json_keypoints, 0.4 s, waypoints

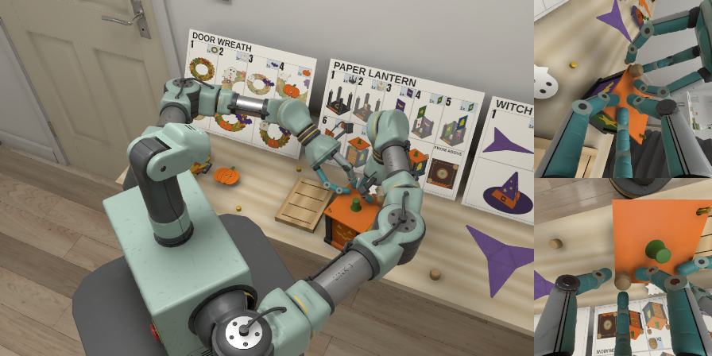R 545 106 145, 0 -1 -100, 11 99 -1, 39, tips 0 -27 147, 24 14 147, -23 14 147. L 506 185 142, 25 -82 -52, 15 -50 85, 13, tips 0 15 147, 13 -7 147, -13 -7 146. Base. Camera -61 -661 1312, 25 62 -74, 88 -46 -8
{"right": {"points": [545.6, 106.4, 265.4, 542.0, 76.5, 145.7, 548.3, 134.7, 145.2], "thumb": [0.0, -26.9, 146.5], "index": [24.0, 14.0, 146.6], "middle": [-23.5, 13.7, 146.8]}, "left": {"points": [476.3, 282.9, 204.0, 509.0, 176.7, 155.7, 503.9, 193.1, 127.4], "thumb": [0.0, 14.7, 146.5], "index": [12.5, -7.2, 146.6], "middle": [-12.6, -7.3, 146.4]}, "base": [0.0, 0.0, 0.000]}

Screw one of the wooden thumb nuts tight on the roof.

{"right": {"points": [546.0, 105.7, 265.0, 569.4, 89.0, 144.9, 521.5, 122.1, 145.1], "thumb": [0.0, -26.8, 146.5], "index": [24.1, 14.2, 147.0], "middle": [-23.1, 13.7, 146.5]}, "left": {"points": [476.1, 283.8, 199.2, 509.4, 174.8, 155.3, 502.3, 197.6, 116.7], "index": [18.4, -16.2, 149.6], "middle": [-16.2, -16.1, 149.3]}, "base": [0.2, 0.0, 0.000]}
